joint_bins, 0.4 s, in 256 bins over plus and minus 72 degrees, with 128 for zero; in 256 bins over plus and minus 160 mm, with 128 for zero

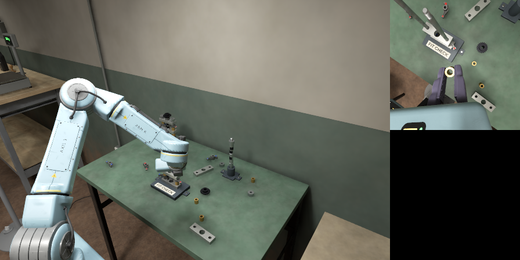R joints -38 46 -71 124 -63 -85 -101, 540 -12 171, 43 39 -81, 67 -74 1, 16. Torso joints 493. Base. Camera -26 -592 767, 67 58 -47, 63 -77 -5

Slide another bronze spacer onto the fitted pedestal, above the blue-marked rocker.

96 124 115 123 118 149 162 0 127 128 128 128
